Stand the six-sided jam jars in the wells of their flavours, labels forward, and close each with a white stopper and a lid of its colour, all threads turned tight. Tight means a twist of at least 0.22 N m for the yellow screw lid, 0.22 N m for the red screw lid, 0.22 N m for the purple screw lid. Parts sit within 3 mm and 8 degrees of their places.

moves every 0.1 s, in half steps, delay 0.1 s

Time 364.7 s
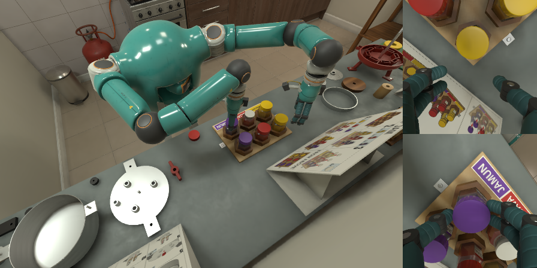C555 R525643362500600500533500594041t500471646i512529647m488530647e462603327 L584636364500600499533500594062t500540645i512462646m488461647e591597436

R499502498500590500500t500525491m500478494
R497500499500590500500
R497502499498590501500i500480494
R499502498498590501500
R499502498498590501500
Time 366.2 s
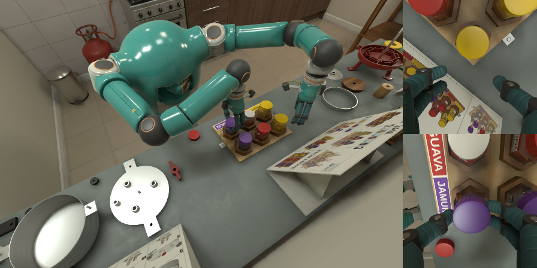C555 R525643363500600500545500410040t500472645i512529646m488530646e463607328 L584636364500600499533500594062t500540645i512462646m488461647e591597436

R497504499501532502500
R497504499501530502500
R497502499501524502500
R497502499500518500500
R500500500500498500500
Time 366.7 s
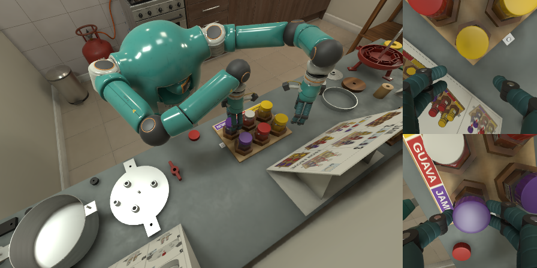C555 R525643363501600500520500402040t500472645i512528646m488530646e463608328 L584636364500600499533500594062t500540645i512462646m488461647e591597436

hold
hold
R497500499500500500500
hold
hold
Rt500519494i500485497m500483496
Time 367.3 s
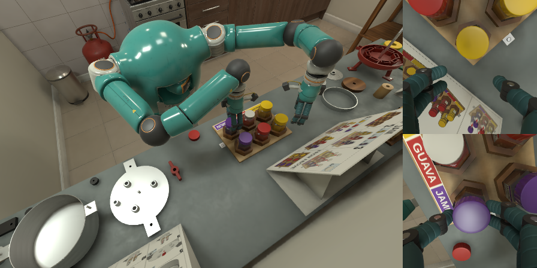C555 R525643363501600500523500403040t500472645i512528646m488530646e463607328 L584636364500600499533500594062t500540645i512462646m488461647e591597436

R500498500t500506498i500495499m500494499e499486498
Rt500499500i500501500m500501500e498476497
Rt500498500i500502500m500502500
R498498501t500497500i500503500m500503500e495484496
R500496500t500497500i500504500m500504500e495480496
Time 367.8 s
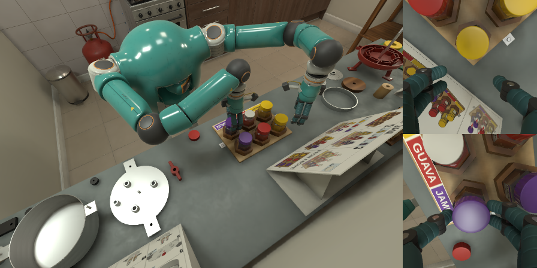C555 R525643363501600500523500403046t500469645i512531646m488532647e462604327 L584636364500600499533500594062t500540645i512462646m488461647e591597436

R498488497t500490500i500509500m500508500e495478496
R494480494501502502500i500507500m500506500e492470495 L497500499
R484468481501506502500t500494500e481450488 L486498499500502500500
R473460462500510500500e463438477 L468496500501506502500
R454466441500514500500e439446464 L442494500501512502500
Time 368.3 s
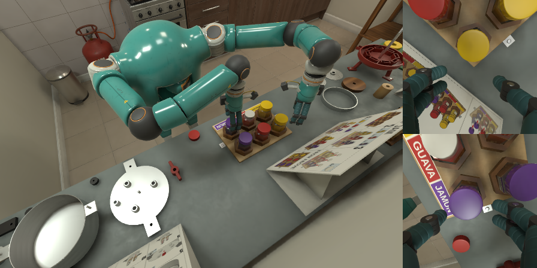C555 R522636359500600500519500402061t500460645i512538646m488539647e457593324 L581636364500600500535500594062t500540645i512462646m488461647e591597435

R440476426500520500500 L418494499500516500500
R433492414501524502500 L400494499502520499500e496484477
R430506409501526502500 L389498501502522499500e492480467
R427512408500526500500 L383500499500522500500e490494455
R427512408500526500500 L382500500501522502500e486494445
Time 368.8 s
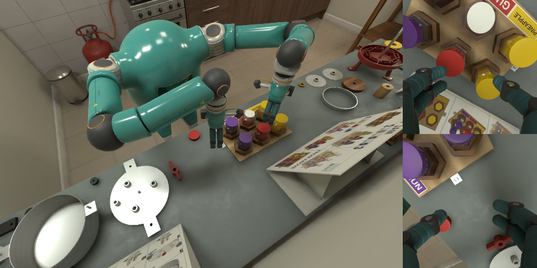C555 R504635336500600500497500400062t500460645i512538646m488539647e434590312 L554635364501600500552500586062t500540645i512462646m488461647e589594427

R427512408498526501500 L382500500501522502500e481484440
R427514408499526503500 L383500502501522502500e473486430
R427514408501524502500 L383500502499522503500
R428514410500524500500 L384504501499522503500
R433512419498524501500 L386510500500522500500
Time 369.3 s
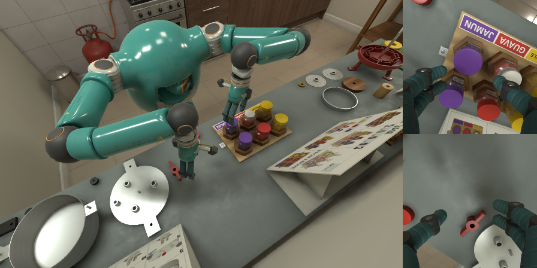C555 R482639309500600501471501404062t500460645i512538646m488539647e410593308 L519635365500600500570500572062t500540645i512462646m488461647e581592407

R442510430498520501500 L387518502500522500500
R460508447498514501500 L390532502501522502500
R475506466500510500500 L396542501501520502500
R488502484 L407544499500518500500
L419542501500516500500
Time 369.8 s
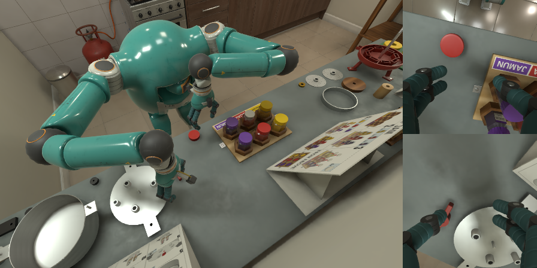C555 R474640298500600501461501408062t500460645i512538646m488539647e401594308 L492644365501600500582499557062t500540645i512462646m488461647e563596385

L440532501499512503500
L463520501499508503500
L484510500
R500500500
hold
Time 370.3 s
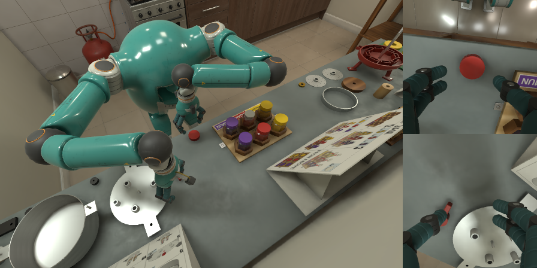C555 R474640298500600500461500408062t500460645i512538646m488539647e401594308 L485648365500600500585500553062t500540645i512462646m488461647e556599379

hold
L504516500t500498500i500501500m500502499
L509536499t500492499i500506500m500506499
L512556500t500497500i500502500m500502500
L510566501t500491499i500507500m500507500e512534509
L505554501t500496501m500505501
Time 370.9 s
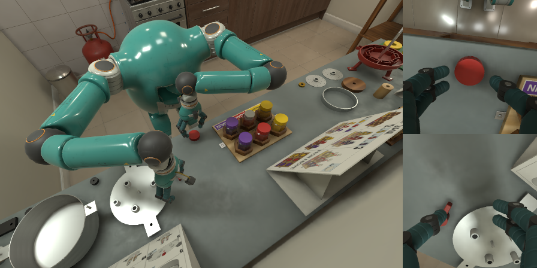C555 R474640298500600500461500408062t500460645i512538646m488539647e401594308 L486659365500600500585500553053t500535645i512465646m488465646e559606381

L502532499m500505500
L500514500t500496500i500504500m500505500
Lt500499500i500504500m500505500
Lt500501500i500504500m500501500
Lt500494499m500504499
Lt500483495i500509498m500511497
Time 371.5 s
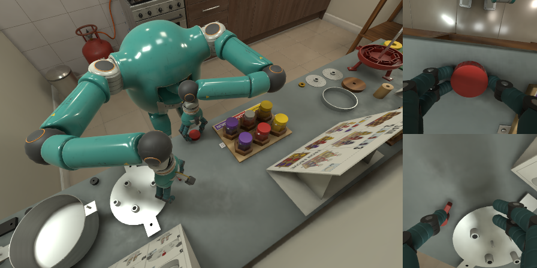C555 R474640298500600500461500408062t500460645i512538646m488539647e401594308 L487663366500600500585500553044t500532646i512471646m488470647e559608381

L502498499t500474491i500516496m500518495
L504492500500496500500t500475491i500518495m500519495
L508482502500488500500t500475492i500519495m500520495
L518466503500472500500t500476492m500521494
L529454506501454502500
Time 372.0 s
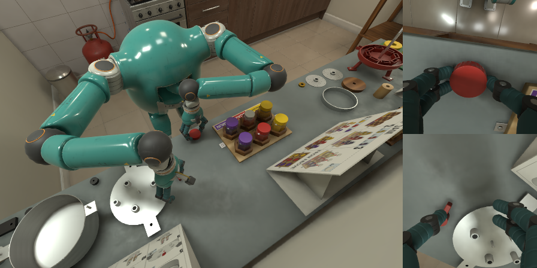C555 R474640298500600501461501408062t500460645i512538646m488539647e401594308 L488661366500600500581500559040t500528645i512471646m488470646e561606383

L544446511501436502500
L554440512499422503500
L558438512499416503500e545450548
L561438513501414502500
L560442511502412503500
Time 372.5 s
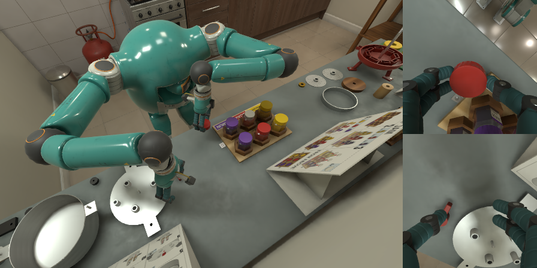C555 R474640298500600501461501408062t500460645i512538646m488539647e401594308 L503643369500600500519500598040t500528645i512471646m488470646e572594394

L558448512502412503500
L558460512501412502500
L560470511501414502500
L561478513499414503500
L561486513499412503500e528480567
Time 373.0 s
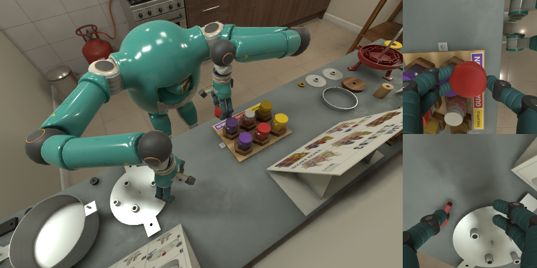C555 R474640298500600501461501408062t500460645i512538646m488539647e401594308 L518634372500600500447500585040t500528645i512471646m488470646e582587411

Re500492500 L560494511501414502500e522482561
L560498511501414502500e519488560
L560504511501414502500e521494562
L560512511501414502500e517496560
L554520510498422501500
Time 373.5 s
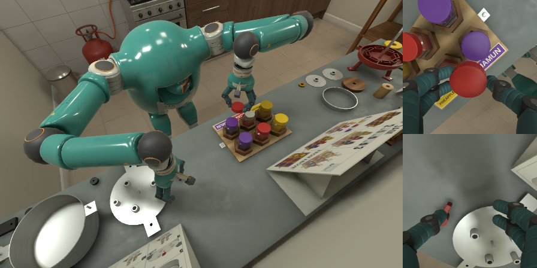C555 R474640298500600501461501408062t500460645i512538646m488539647e401593308 L534633375499600500402499519040t500528645i512471646m488470646e587584428

L547524509498436501500
L534520506500456500500
L521514504500472500500
L510508501500486500500
hold
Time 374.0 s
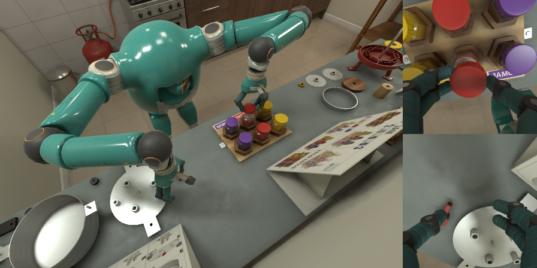C555 R474640298500600501461501408062t500460645i512538646m488539647e401593308 L543638377500600500404500473040t500528645i512471646m488470646e589585435

hold
hold
L500502500
L503506501
L503510501
L500512500
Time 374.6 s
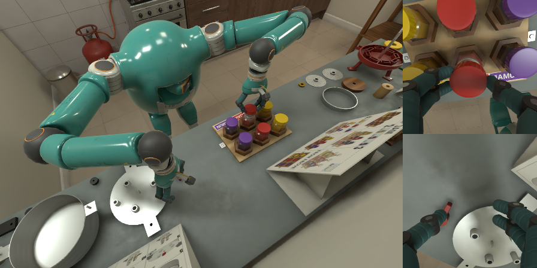C555 R474640298500600500461500408062t500460645i512538646m488539647e401593308 L544639377500600500404500472040t500528645i512471646m488470646e589585436

L499512498
L499510498
L500510500
L500512500
L502512499
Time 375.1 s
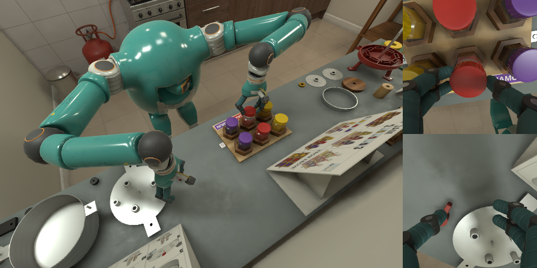C555 R474640298500600500461500408062t500460645i512538646m488539647e401593308 L543643377500600500404500472040t500528645i512471646m488470646e589586435

L500512500
L500514500
L500514500
L500500500
hold
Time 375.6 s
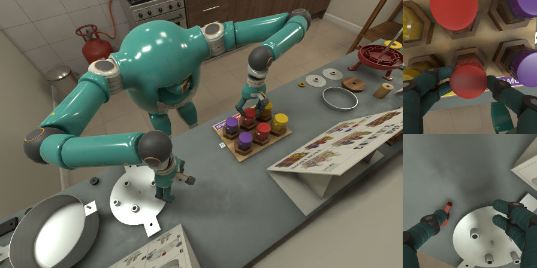C555 R474640298500600501461501408062t500460645i512538646m488539647e401593308 L544644377500600501404500472040t500528645i512472646m488471646e589587435

hold
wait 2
Li500519494m500520495
L500498500498506501500
L500500500500536500500
L500502500501570497500
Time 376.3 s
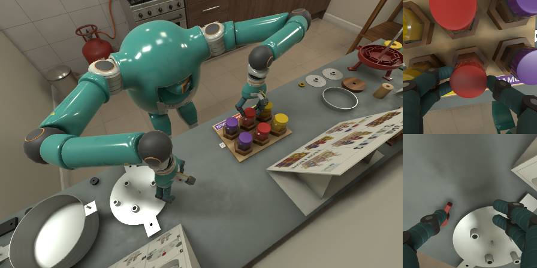C555 R474640298500600500461500408062t500460645i512538646m488539647e401593308 L544644377500600500401500483040t500528645i512472646m488471646e589588435

L499504498501586497500
L500504500501590497500
L500504500501590497500
L500504500501588497500
L502504499501588497500
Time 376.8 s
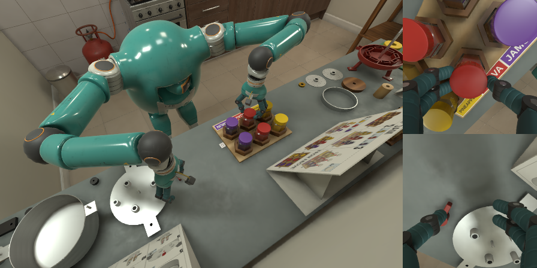C555 R474640298500600500461500408062t500460645i512538646m488539647e401593308 L544645377500600500421500561040t500528645i512472646m488471646e590590435

L502504499501590497500
L502502499501590497500
L501502497501588497500
L501502497501588497500
L501504497500590496500
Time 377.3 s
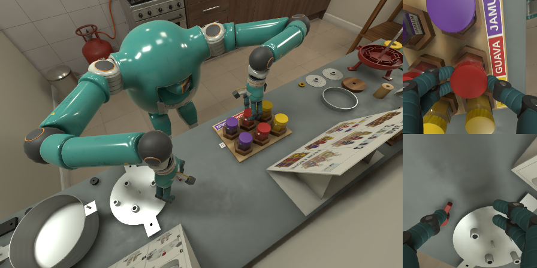C555 R474640299500600500461500408062t500460645i512538646m488539647e401593308 L544645377500600501493499600040t500529645i512472646m488471646e590592434

L500504496500590496500
L500502496501588497500
L498502497501588497500
L498502497499588498500
L498502497499590498500
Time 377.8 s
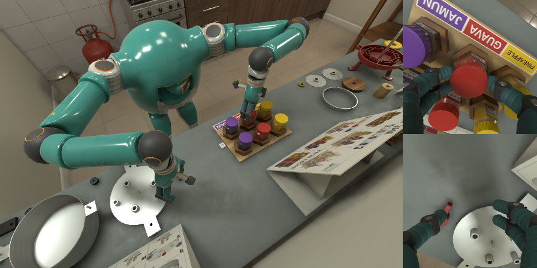C555 R474640299500600500461500408062t500460645i512538646m488539647e401593308 L544645377500600500569500572040t500529645i512472646m488471646e590594434

L498504497501590497500
L496504498501590497500
L496502498501588497500
L496504498501588497500
L497504499501590497500
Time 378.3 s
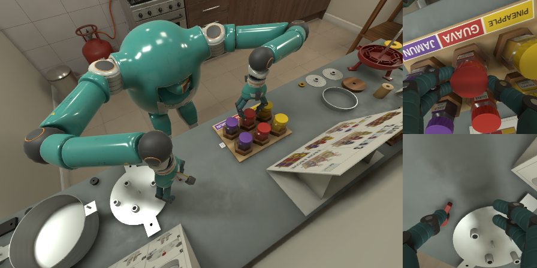C555 R474640299500600500461500408062t500460645i512538646m488539647e401593308 L544645376500600500599500488040t500529645i512473646m488472646e590597433

L497502499501590497500
L497502499501588497500
L497504499501588497500
L497504499501590497500
L497502499500590496500
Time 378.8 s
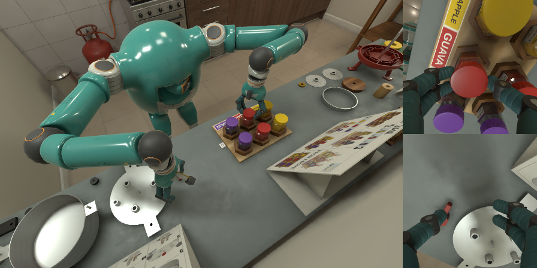C555 R474640299500600500461500408062t500460645i512538646m488539647e401593308 L544645377499600500564501423040t500529645i512472646m488472646e591599433

L497502499500590496500
L498504501500590496500
L500504500501588497500
L500504500501588497500
L499502498498586497500t500479494i500516496m500516496
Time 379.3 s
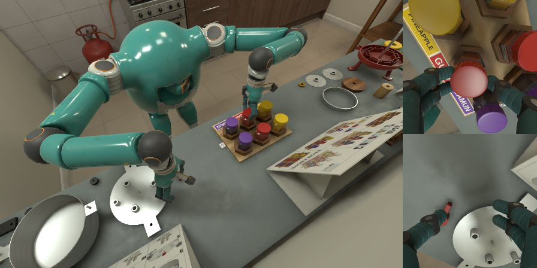C555 R474640299500600500461500408062t500460645i512538646m488539647e401593308 L544645377500600501486501401040t500529645i512472646m488472646e590602432

L497502499498562497500t500491498i500507499m500507499
L497502499499530498500t500501500i500499500m500499500
L499502498500512500500t500502500i500498500m500498500
Lt500503500i500497500m500497500
L500502500498474501500t500503500i500497500m500497500
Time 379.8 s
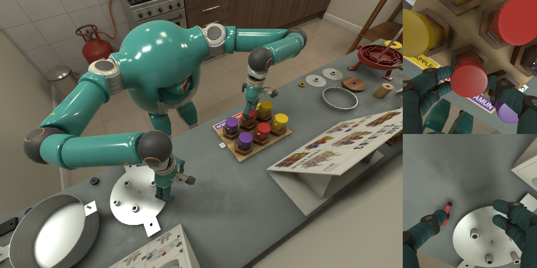C555 R474640298500600501461501408062t500460645i512538646m488539647e401593308 L543645377500600501456501410045t500532645i512470646m488469646e590603431

L498502501499436503500t500505500i500494500m500495500
L500500500499416503500i500494500
L500496500499412503500i500496500
L500492500498412504500
L500492500498412504500i500500501
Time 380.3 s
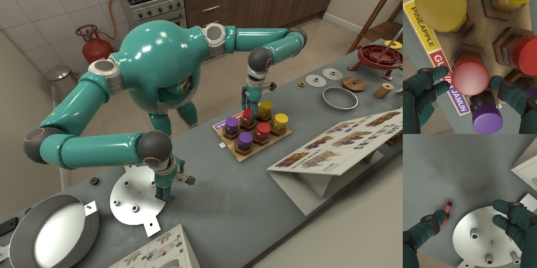C555 R474640298500600501461501408062t500460645i512538646m488539647e401593308 L543645377500600500527500404055t500537645i512464646m488465646e590602432

L501494497499412503500
L501498497500412504500
L502500499500412504500
L500500500499412503500t500498500i500503500m500502500
L500500500499412503500t500495500i500505500m500504500
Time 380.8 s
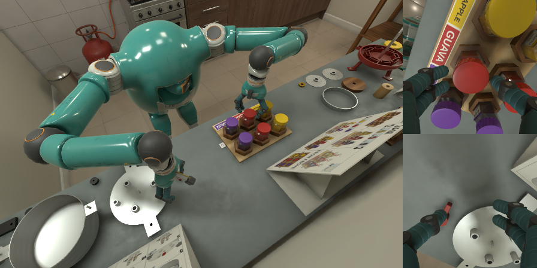C555 R474640298500600500461500408062t500460645i512538646m488539647e401593308 L543644376500600500593500463054t500536645i512465647m488465646e590600432

L500500500499412503500i500505500
L502500499499428503500t500495500i500505500m500505500
L500504500501464502500t500501500i500505500m500504500
L500504500500494500500i500505500m500504500
L500502500500506500500i500506500m500504500
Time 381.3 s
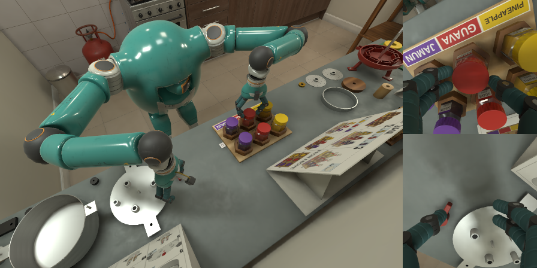C555 R474640298500600501461501408062t500460645i512538646m488539647e401593308 L544644376500600500600500501046t500535646i512471647m488471646e590600432

L500502500500518500500i500506500m500504500
L500502500499546498500i500500499m500504501
L500502500501568497500m500504500
L500502500501576497500i500499499m500505500
L498504501501578497500t500497499i500503499m500502499
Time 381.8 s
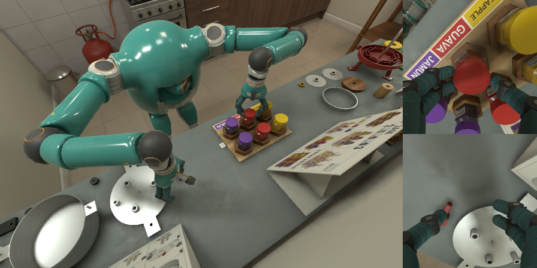C555 R474640298500600501461501408062t500460645i512538646m488539647e401593308 L543645376500600500591500458045t500535646i512471646m488475647e590601432

L499504503501578497500t500487497i500511498m500509497
L501502502501570497500t500478494i500518496m500515495
L500502500501552497500t500475493i500520495m500518494
L500502500499538498500t500475492i500520494m500518494
L500502500499532498500i500521494m500519494
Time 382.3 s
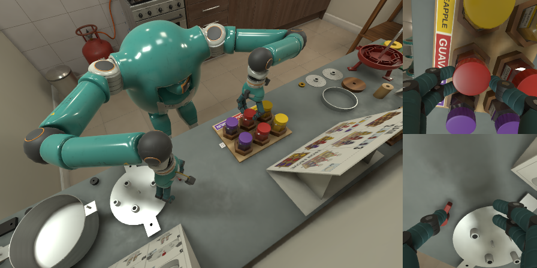C555 R474640298500600500461501408062t500460645i512538646m488539647e401593308 L543645377500600500554500416040t500532645i512473646m488477646e590603431

L502502499500530500500
L502502499502530499500t500476493
L500502500499530498500
L500502500499530498500
L502502499499530498500
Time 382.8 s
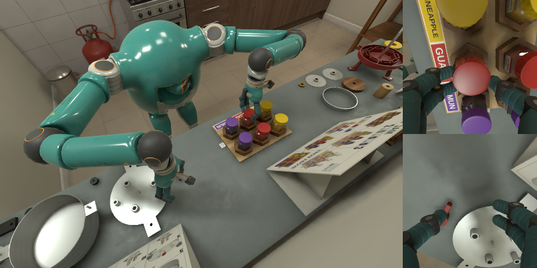C555 R474640299500600500461500408062t500460645i512538646m488539647e401593308 L543645377500600500528500404040t500532645i512473646m488477646e590604431

L502504499499530498500
L500504500499530498500
L500502500500530500500
L501502497500530500500
L501504497499530498500
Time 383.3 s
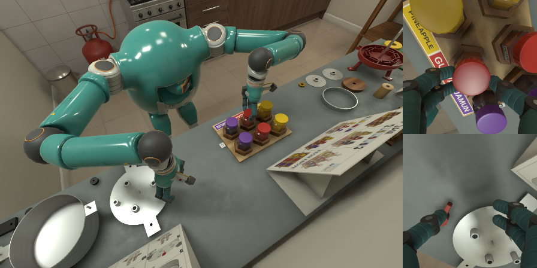C555 R474640299500600500461500408062t500460645i512538646m488539647e401593308 L543646377499600500499500400040t500532645i512473646m488477646e590605431

L499502498499532498500
L499502498499532498500
L501502497499530498500
L501502497499530498500
L501504497500528500500
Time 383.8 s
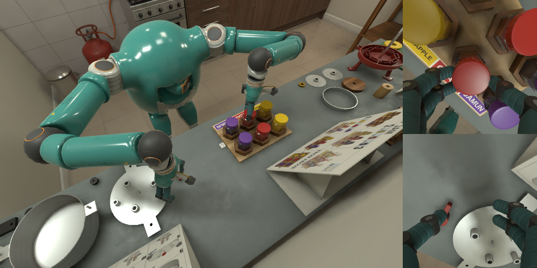C555 R474640299500600500461500408062t500460645i512538646m488539647e401593308 L543646377500600500471500404039t500532645i512473646m488477646e590606431

L501502497500520500500
L502500499500494500500
Li500523493m500516495
hold
hold
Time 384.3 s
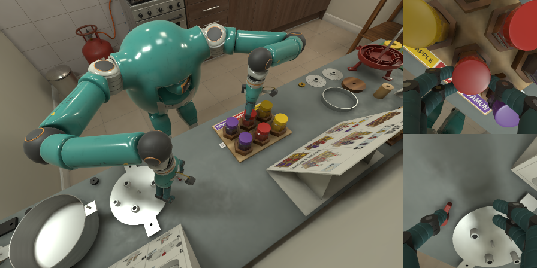C555 R474640299500600500461500408062t500460645i512538646m488539647e401593308 L543646377500600501468501405039t500531645i512473646m488478646e590606430

hold
L501500497t500483496i500516496m500511497
L501498497t500495499i500505499m500503499e501484506
Lt500501500i500499500m500499500e502480508
L501498497497500499500t500502500i500498500m500498500
Lt500503500i500497500m500497500
L502496499t500500499i500501500m500501500
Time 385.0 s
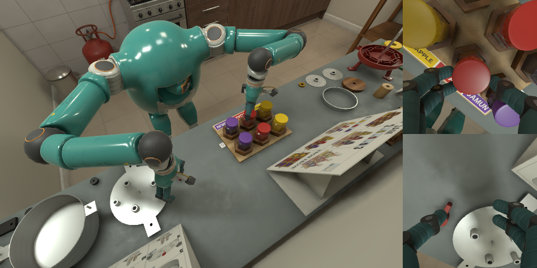C555 R474640298500600500461501408062t500460645i512538646m488539647e401594308 L543645377500600501468501405044t500534645i512470647m488476646e590603431

L503490501t500505500i500494500m500492500
L504480502498496501500t500514500i500486500m500478500
L512462509498488501500t500515501i500485500m500474500
L523446515498482501500t500509501m500483500e502464527
L537430523498472501500t500502500m500495500e503454540
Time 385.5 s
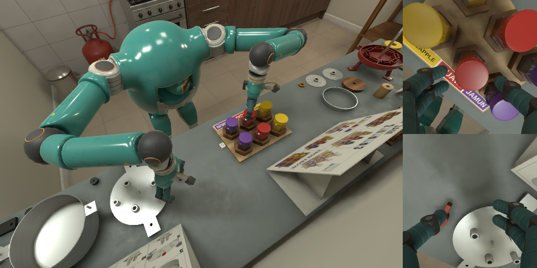C555 R474640298500600501461501408062t500460645i512538646m488539647e401594308 L545639378500600499474499403073t500547645i512458647m488455647e591598435

L545422529501462502500m500502500e500450551
L548426530501460502500e498458548
L544438527501464502500
L532454518500474500500
L519472512500484500500
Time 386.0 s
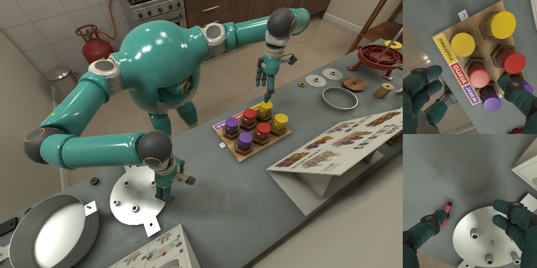C555 R474640299500600501461501408062t500460645i512538646m488539647e401593308 L557619385500600499508499400075t500547645i512455647m488454647e590589446

L510488506500492500500
hold
L500500500
hold
hold
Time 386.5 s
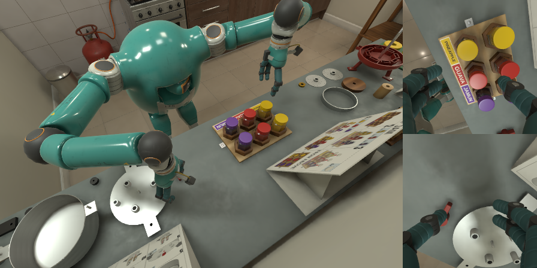C555 R474640298500600501461501408062t500460645i512538646m488539647e401593308 L559618386500600499512499401075t500547645i512455647m488454647e590588447

hold
hold
hold
hold
hold
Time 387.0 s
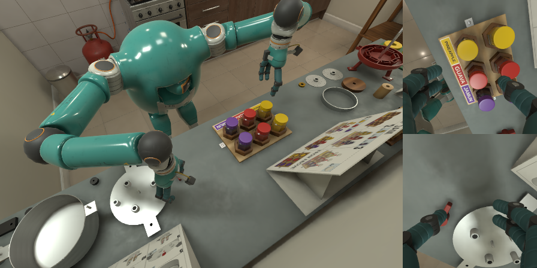C555 R474640298500600500461500408062t500460645i512538646m488539647e401593308 L558618386500600499511499401075t500547645i512455647m488454647e590588447

done
